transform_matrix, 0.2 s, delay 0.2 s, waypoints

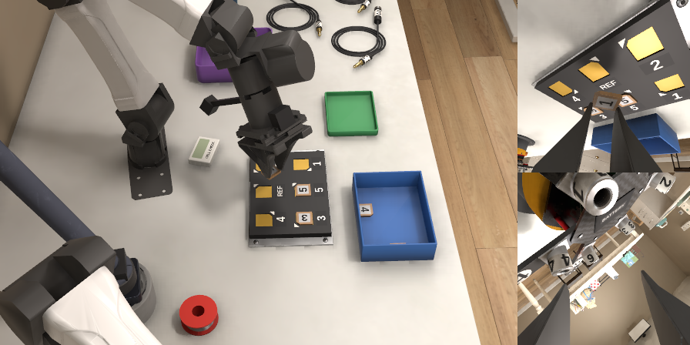R 275 -350 123, 84 34 -42, -8 85 53, 75. L 258 165 63, 24 -40 -89, 86 51 1, 24. Camera 131 -604 877, 9 68 -73, 98 -18 -4
right matrix: -0.534 -0.084 0.841 0.275 0.409 0.845 0.344 -0.350 -0.740 0.528 -0.417 0.123; gripper: 0.075
left matrix: -0.447 0.862 0.239 0.258 0.765 0.507 -0.398 0.165 -0.465 0.005 -0.886 0.063; gripper: 0.024

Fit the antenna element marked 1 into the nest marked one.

left matrix: -0.630 0.702 0.332 0.264 0.627 0.712 -0.317 0.170 -0.459 0.008 -0.889 0.066; gripper: 0.019
